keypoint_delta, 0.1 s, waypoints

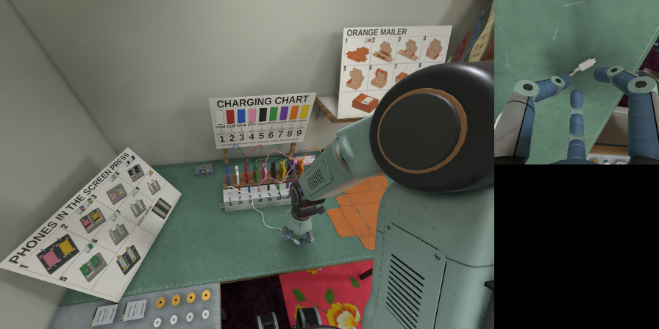R 173 646 277, 4 100 -3, -17 -2 -99, 27, tips 0 -16 146, 29 17 146, -14 8 146. Base. Camera 695, 0 71 71, 100 0 0

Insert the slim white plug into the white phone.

R500514503500500495500500504t500500500i500500500m500500500 B500500500
